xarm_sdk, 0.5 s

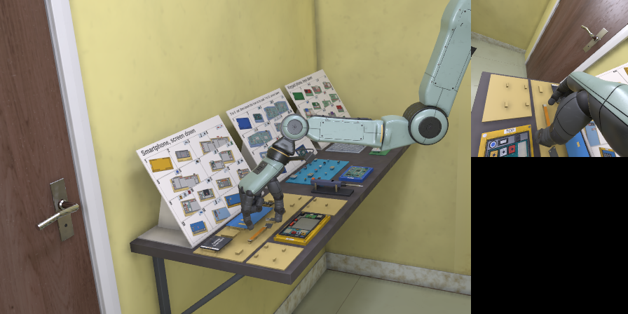R 544 338 60, 0 0 -100, 57 82 0, 43, tips 20 10 149, 20 92 150, 8 53 89, -13 48 80. Base. Camera -142 1501 649, 52 -80 -29, -85 -52 -9
arm.set_servo_cartesian([544.3, 337.8, 60.3, -179.8, -0.1, 145.4])
arm.set_gripper_position(321)
arm.move_thumb(19.6, 9.5, 149.2)
arm.move_index(19.5, 91.6, 150.2)
arm.move_middle(8.0, 52.7, 89.5)
arm.move_ring(-13.3, 48.3, 79.6)
base.move(0.0, 0.0, 0.0)

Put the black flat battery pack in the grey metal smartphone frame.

arm.set_servo_cartesian([582.6, 368.7, 60.5, -180.2, 0.0, 124.9])
arm.set_gripper_position(177)
arm.move_thumb(19.5, 24.3, 148.7)
arm.move_index(19.6, 82.9, 149.7)
arm.move_middle(8.0, 52.8, 89.5)
arm.move_ring(-13.3, 48.3, 79.7)
base.move(-0.2, 0.0, 0.0)
